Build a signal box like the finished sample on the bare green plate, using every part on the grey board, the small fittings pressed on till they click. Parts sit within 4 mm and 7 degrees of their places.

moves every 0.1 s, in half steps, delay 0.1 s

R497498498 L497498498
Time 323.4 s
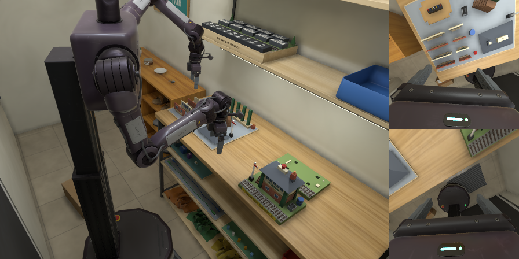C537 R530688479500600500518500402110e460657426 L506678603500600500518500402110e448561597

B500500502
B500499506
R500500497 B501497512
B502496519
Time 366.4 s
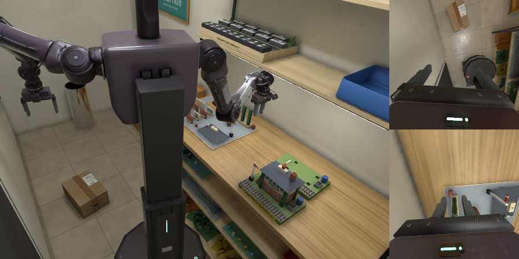C537 R595703571500600500418500443037e543660505 L325687523500600500595500530110e339570465

R473494541
R483496526
R491498514
R495498507
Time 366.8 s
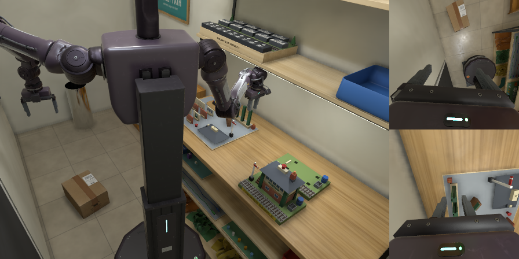C537 R590702579500600500418500443037e543659509 L325687523500600500595500530110e339570465

hold
hold
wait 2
R500510497
R501524499
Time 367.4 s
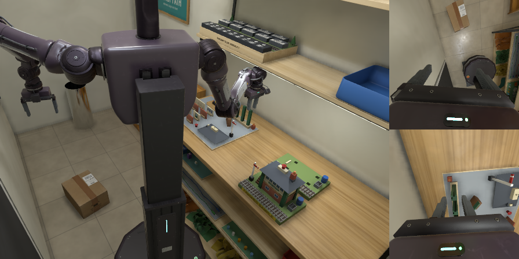C537 R590702579500600500418500443037e542659510 L325687523500600500595500530110e339570465

R501540499499502499500
R500548500
R500544497500500500500
R500534497
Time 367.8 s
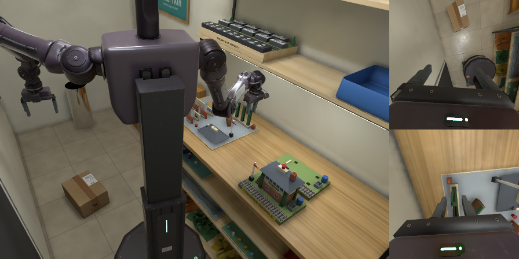C537 R590711579500600499418500443037e538660512 L325687523500600500595500530110e339570465

R500522497
R500512497
R501504499
hold
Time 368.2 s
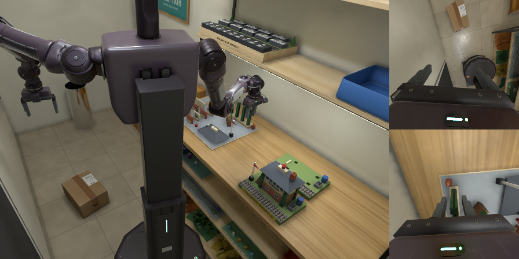C537 R590716579500600499418500443037e536660513 L325687523500600500595500530110e339570465

hold
hold
R500500497
R500500497500500500463
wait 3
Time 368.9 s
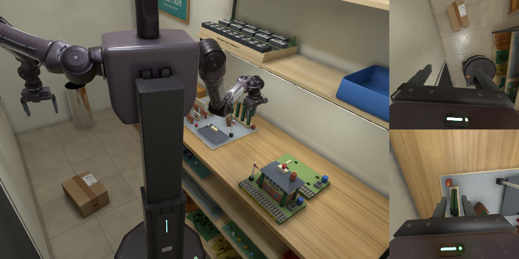C537 R590716579500600499418500443037e536660513 L325687523500600500595500530110e339570465

hold
hold
hold
hold
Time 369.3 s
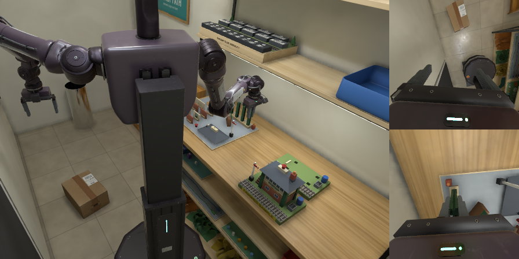C537 R590716579500600499418500443015e536660513 L325687523500600500595500530110e339570465

R500496497
R500482497
R499468496500504500500
R497464481500514500500
R497470464500526500500
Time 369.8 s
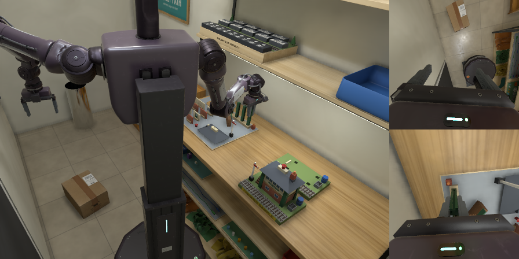C537 R590711577501600499415500447015e539660510 L325687523500600500595500530110e339570465

R505478452501532501500
R515486443501536501500
R527494435500538500500
R536500429499536501500e506504462
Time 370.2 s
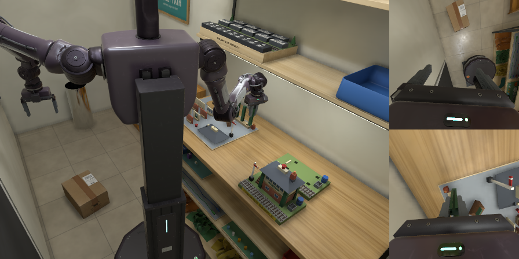C537 R592707567500600500405500468015e542662501 L325687523500600500595500530110e339570465

R544502424499536501500
R552500417500536500500
R557500415500536500500
R560502415500536500500
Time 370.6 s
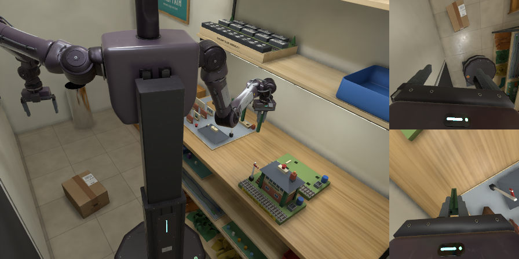C537 R604708548500600500400500499015e543662494 L325687523500600500595500530110e339570465

R563502415499536499500
R565500414499536499500
R566500415500536500500
R566500418500536500500
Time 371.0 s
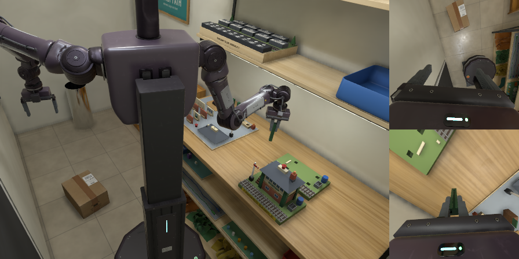C537 R616708532500600500403500524015e546661491 L325687523500600500595500530110e339570465

R563500421499536499500
R558500425499538499500
R553500430499538499500
R547500435500536500500
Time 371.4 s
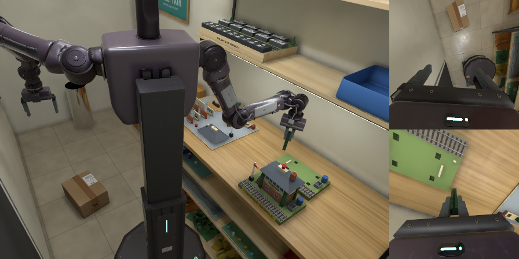C537 R630708515500600500414500551015e553658493 L325687523500600500595500530110e339570466

R541504444500536500500
R532506452499536499500
R520506463499532499500
R510506475500526500500
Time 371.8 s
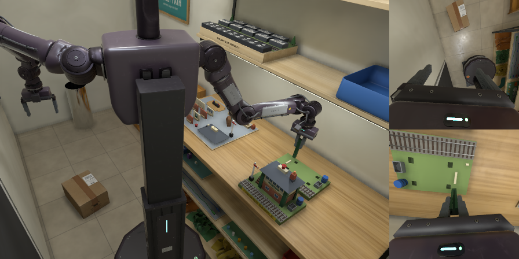C537 R638710503500600500431500572015e558654495 L325687523500600500595500530110e339570466

R504504483500518500500
R500502492499512499500
R499500496
hold
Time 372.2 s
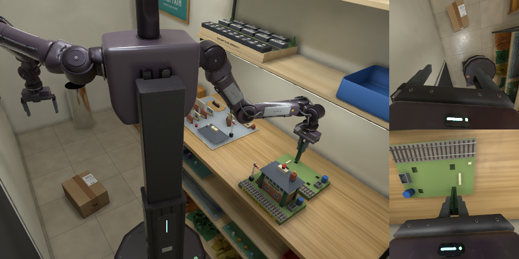C537 R639711501500600500441500580015e559654496 L325687523500600500595500530110e339570466

R500498497
hold
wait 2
R500502497500500503500
R500506497
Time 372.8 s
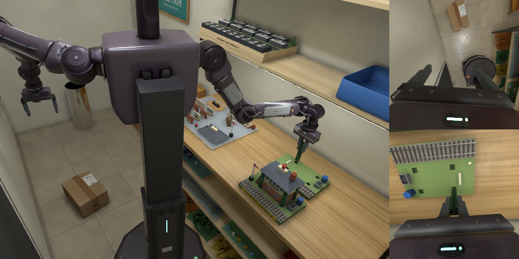C537 R639711500500600500441500580015e559654496 L325687523500600500595500530110e339570466

R500508497499502501500
R499506499
hold
R499500499
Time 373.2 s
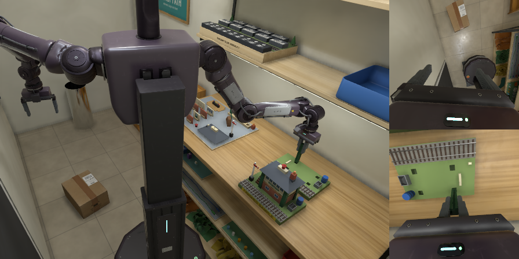C537 R639712500499600499441500581015e559653496 L325687523500600500595500530110e339570466

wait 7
R501502499
R501504499
R500504500
R500504500
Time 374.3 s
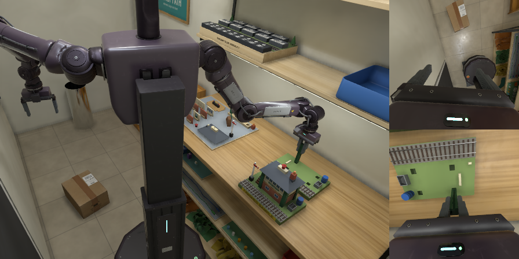C537 R639713501499600499441500581015e559653497 L325687523500600500595500530110e339570466

R500504497
R500504497501500499500
R500510497
R499518499
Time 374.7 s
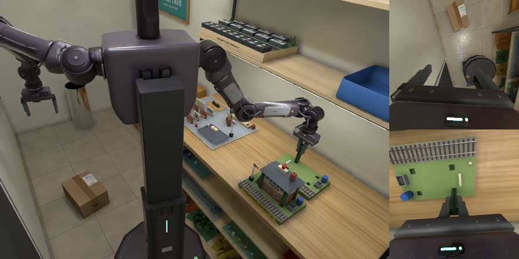C537 R639714501499600499441500581015e559653498 L325687523500600500595500530110e339570466

R500520500
R501514499
hold
hold
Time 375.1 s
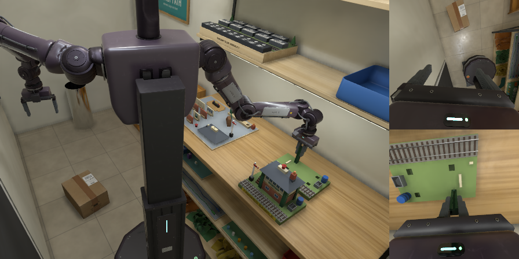C537 R639718501499600499441500581015e559653500 L325687523500600500595500530110e339570466

R501500499500500500515
hold
hold
hold
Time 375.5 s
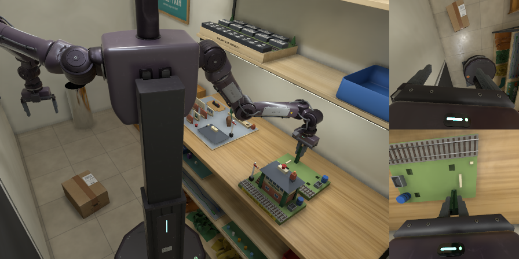C537 R639718501499600499441500581015e559653500 L325687523500600500595500530110e339570466

hold
R499500499
R499496499
R499482499
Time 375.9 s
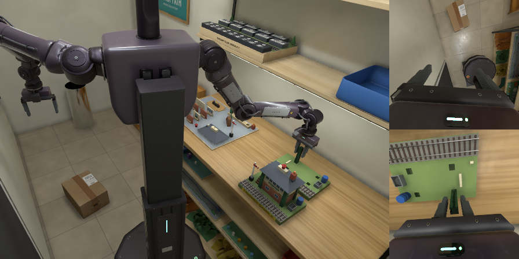C537 R639718501499600499441500581030e559653500 L325687523500600500595500530110e339570466

R500464497
R502442496
R499428499501498499500e505502441
R493432510501488499500e500504441
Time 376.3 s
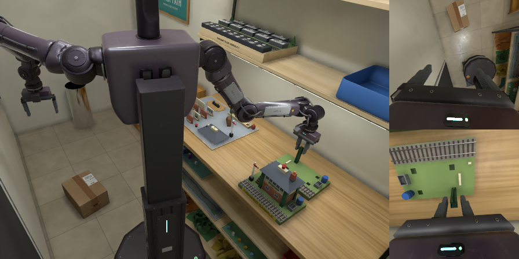C537 R639706501500600499441501580030e560653492 L325687523500600500595500530110e339570466

R484446521501478501500e495504456
R477468532500472503500e487510477
R471488543501468501500
R467498552501464501500
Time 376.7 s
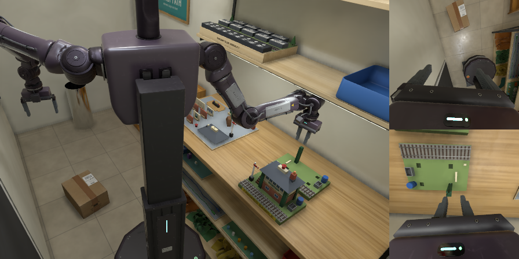C537 R635698506500600499428500569030e557655485 L325687522500600500595500530110e339570466

R464502558500464500500
R459502565501464499500
R454502572503464500500
R451502577501464501500
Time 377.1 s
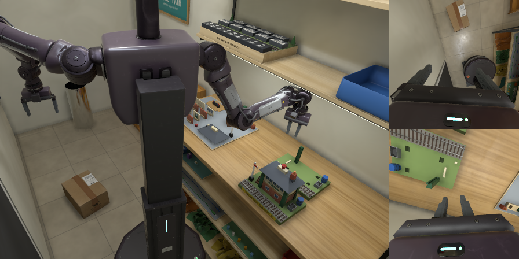C537 R627699521500600499411500546030e552658487 L325687523500600500595500530110e339570466

R450504581500466500500
R448502583500466500500
R445502585501466501500
R445502585501466501500
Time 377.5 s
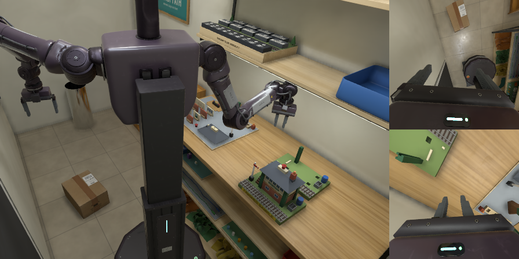C537 R614700542500600499402500518030e549660491 L325687523500600500595500530110e339570466

R447504584501466501500
R447502584503466500500
R445502585501464499500
R447502584500464500500
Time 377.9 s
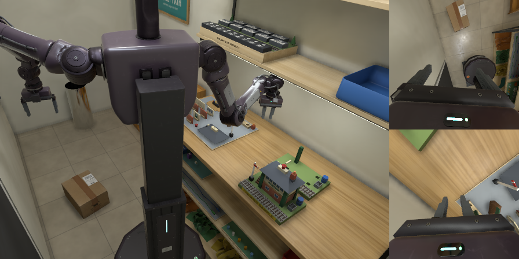C537 R601701561500600499400500491030e546660499 L325687523500600500595500530110e339570465

R448502580501466501500
R451502577503466500500
R453502570503464500500
R459502562501464501500
